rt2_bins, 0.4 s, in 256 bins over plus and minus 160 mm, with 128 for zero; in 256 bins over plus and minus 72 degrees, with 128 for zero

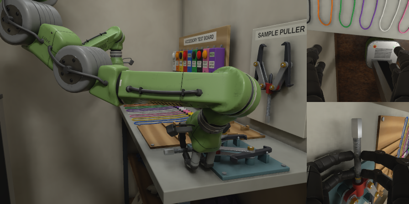R 469 -320 21, 5 70 -71, 5 71 70, 9, tips 19 -13 130, 18 12 130, -18 12 130, -18 -13 130. L 393 354 119, 0 0 -100, 0 -100 0, 126, tips 18 74 147, 18 -74 147, -18 -74 147, -18 74 147. Base. Camera 202 -838 259, 30 94 -18, 95 -31 -1

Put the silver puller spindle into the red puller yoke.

0 124 123 124 55 133 127 230 128 126 128 128 129 128 128 130 128 128 126 128 128 128 128 128 128 128 0 128 128 128 128 128 128 128 128 128 128 128 128 128 128 128
